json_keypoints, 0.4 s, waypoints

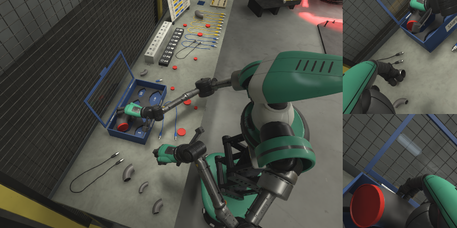R 729 -126 73, 55 -17 -82, 80 -20 57, 53, tips 15 14 124, 24 82 125, 7 82 126, -10 43 56, -22 42 51. L 471 172 195, 0 1 -100, -91 42 0, 70, tips 15 -4 124, 24 -89 125, 6 -90 125, -10 -40 66, -21 -39 60. Base. Camera 450 546 1020, 2 -60 -80, -100 -3 0
{"right": {"points": [663.5, -105.6, 171.2, 699.9, -118.7, 51.8, 758.3, -133.3, 93.7], "thumb": [15.0, 13.8, 124.4], "index": [23.9, 82.0, 125.3], "middle": [6.6, 82.4, 125.7], "ring": [-10.0, 43.2, 55.7], "little": [-21.8, 41.7, 50.5]}, "left": {"points": [470.1, 171.1, 315.2, 429.6, 191.1, 195.2, 511.6, 153.0, 195.2], "thumb": [15.2, -4.1, 124.5], "index": [23.7, -89.4, 125.2], "middle": [6.0, -89.8, 125.1], "ring": [-9.7, -39.9, 65.8], "little": [-21.1, -39.5, 59.6]}, "base": [0.0, 0.0, 0.000]}

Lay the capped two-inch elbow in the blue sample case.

{"right": {"points": [664.5, -105.0, 161.2, 706.5, -120.0, 45.9, 753.3, -131.6, 79.4], "thumb": [17.8, 53.0, 113.3], "index": [22.5, 63.3, 122.5], "middle": [6.4, 63.6, 120.9], "ring": [-10.1, 43.4, 55.5], "little": [-21.4, 41.7, 50.5]}, "left": {"points": [469.1, 171.0, 315.6, 428.7, 191.4, 195.6, 511.1, 153.1, 195.7], "thumb": [15.8, -4.8, 124.1], "index": [23.7, -90.0, 125.2], "middle": [6.0, -89.6, 125.1], "ring": [-9.8, -40.3, 65.5], "little": [-21.7, -39.5, 59.0]}, "base": [0.0, 0.2, 0.000]}
